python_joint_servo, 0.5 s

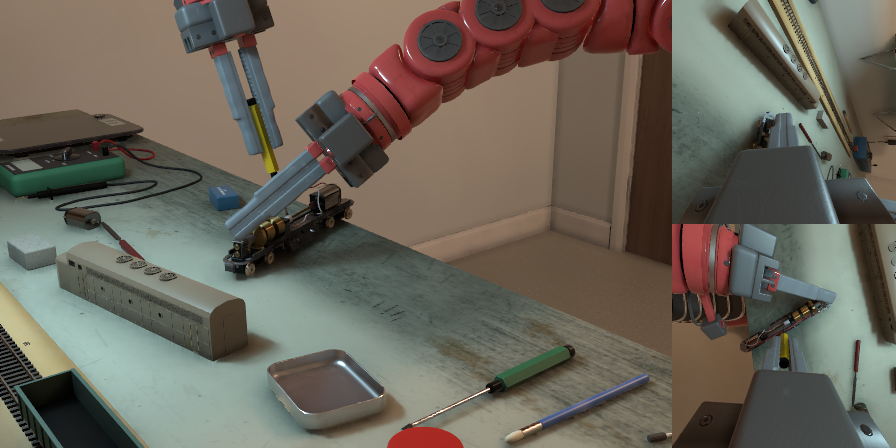R joints 63 26 -30 -1 3 -30 -81, 589 -251 955, -14 26 -95, 96 -19 -19, 10. L joints -28 9 -10 15 -48 -13 110, 653 -186 899, 79 -22 -57, 44 -45 78, 0. Torso joints 830. Camera 991 447 1140, -54 -78 -32, -82 58 -3
right.servo_j([1.106, 0.447, -0.521, -0.009, 0.060, -0.525, -1.421])
right.gripper.move(0.010)
left.servo_j([-0.495, 0.155, -0.169, 0.257, -0.835, -0.220, 1.920])
left.gripper.move(0.000)
torso.move(0.830)

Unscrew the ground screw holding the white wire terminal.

right.servo_j([0.992, 0.426, -0.428, 0.026, 0.079, -0.566, -1.491])
right.gripper.move(0.001)
left.servo_j([-0.494, 0.156, -0.168, 0.256, -0.834, -0.220, 1.921])
